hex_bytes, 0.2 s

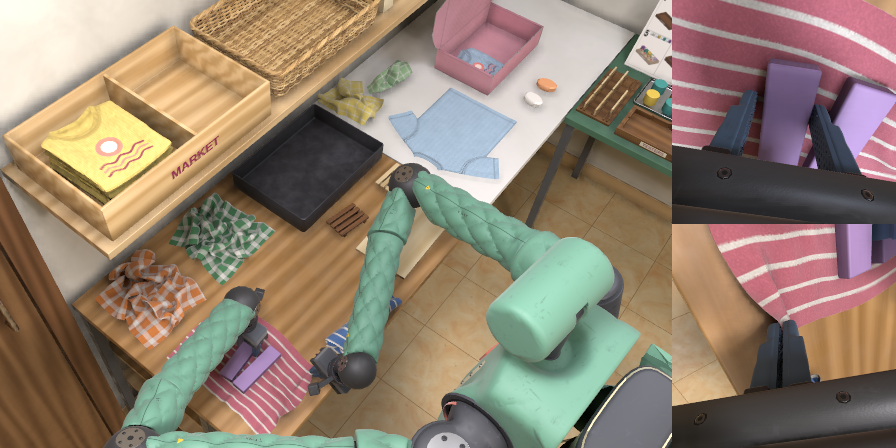R 8 1639 780, -45 82 36, -63 -58 52, 2. L -171 1655 857, 0 100 0, 81 0 -58, 48. Base. Camera 2474, 3 80 61, 100 -4 0

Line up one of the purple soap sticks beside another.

800800800800800800FF27F982C7FC7FA8068009E6800800800
